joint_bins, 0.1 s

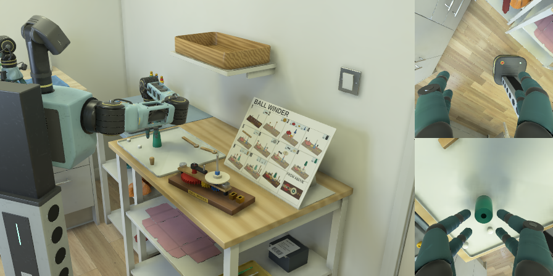R joints 80 30 -79 81 -100 94 26, 538 -135 870, 1 0 -100, -91 -41 -1, 43, tips 19 -29 131, 19 29 131, -19 29 131, -19 -30 131. L joints 79 97 -48 128 -68 114 -54, 302 371 1046, 0 0 -100, 0 -100 0, 112, tips 19 66 131, 19 -66 131, -19 -66 131, -19 66 131. Torso joints 627. Base. Camera -1065 -976 1620, 86 31 -40, 34 -94 0

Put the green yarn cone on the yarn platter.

126 127 127 126 127 126 127 98 128 128 128 128 128 128 128 128 128 128 128 128 128 128 128 128 128 128 128 255 128 128 128 128 128 128 128 128 128 128 128 128 128 128 128 128
